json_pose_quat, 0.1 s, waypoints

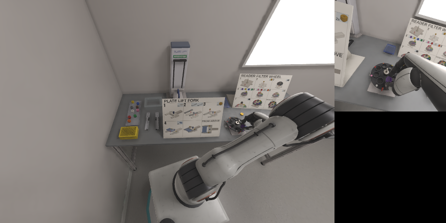R 266 -549 74, 15 33 -93, 91 -42 0, 3, tips 19 56 176, 22 97 177, 9 63 89, -14 61 79, -31 59 72. Base. Camera 14 130 767, 62 -20 -76, -31 -95 0
{"arm": {"position": [0.266, -0.549, 0.074], "rotation": [0.099, -0.829, -0.529, -0.154], "gripper": 0.003, "thumb": [0.019, 0.056, 0.176], "index": [0.022, 0.097, 0.177], "middle": [0.009, 0.063, 0.089], "ring": [-0.014, 0.061, 0.079], "little": [-0.031, 0.059, 0.072]}, "base": [0.000, 0.000, 0.000]}

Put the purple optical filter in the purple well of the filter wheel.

{"arm": {"position": [0.266, -0.548, 0.067], "rotation": [0.095, -0.828, -0.530, -0.157], "gripper": 0.000, "thumb": [0.019, 0.065, 0.173], "index": [0.022, 0.090, 0.176], "middle": [0.009, 0.063, 0.090], "ring": [-0.014, 0.062, 0.079], "little": [-0.030, 0.059, 0.073]}}
